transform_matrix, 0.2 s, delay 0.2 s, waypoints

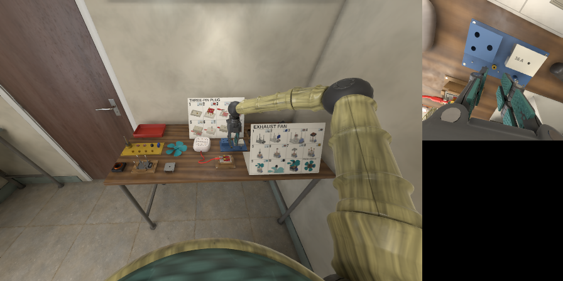R 832 -219 76, -15 -1 -99, 3 -100 1, 29. Camera 135 -8 708, 75 -7 -66, -9 -100 0
matrix: 0.988 0.034 -0.153 0.832 0.032 -0.999 -0.014 -0.219 -0.154 0.009 -0.988 0.076; gripper: 0.029

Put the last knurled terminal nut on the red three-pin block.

matrix: 0.979 0.045 -0.200 0.825 0.042 -0.999 -0.018 -0.219 -0.200 0.009 -0.980 0.071; gripper: 0.031
